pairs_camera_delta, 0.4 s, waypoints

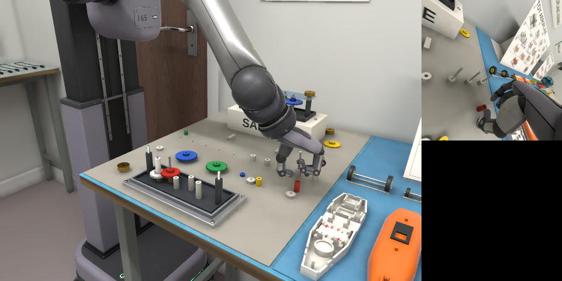R 165 70 620, 0 91 41, 100 -2 5, 11, tips 14 23 91, 15 55 91, 5 37 62, -8 34 55. Base. Camera 342, 0 -92 -40

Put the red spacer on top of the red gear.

position x=-1 y=+21 z=+9 grip=+1 thumb thumb_x=+0 thumb_y=+0 thumb_z=+0 index index_x=+0 index_y=+0 index_z=+0 middle middle_x=+0 middle_y=+0 middle_z=+0 ring ring_x=+0 ring_y=+0 ring_z=+0 | base forward=+0 left=+0 turn_left=+0.0
